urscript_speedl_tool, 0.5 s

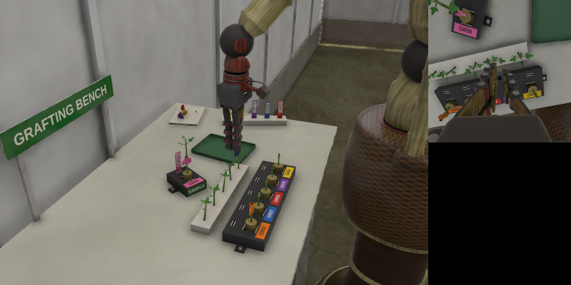R 50 529 971, 0 100 0, 54 0 84, 9. Base. Camera 669, -1 48 88, 100 1 0

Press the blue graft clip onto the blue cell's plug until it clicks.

speedl(in_tool([-0.172, -0.147, -0.025, 0.00, 0.00, -0.27]), a=5)
rq_move(243)
set_base([0.000, 0.000, 0.000])
